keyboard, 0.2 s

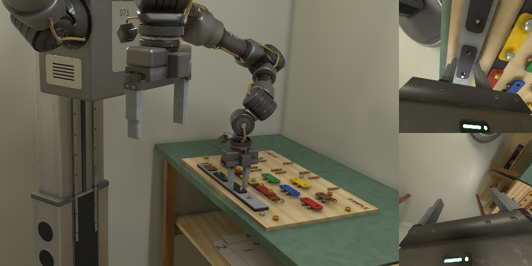R -56 203 787, 0 100 0, 52 0 85, 110. L 149 591 1539, 0 100 0, 91 0 41, 39. Base. Camera 627, 1 27 96, 100 -5 0

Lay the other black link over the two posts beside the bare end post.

L> d1 r5 s1 z7
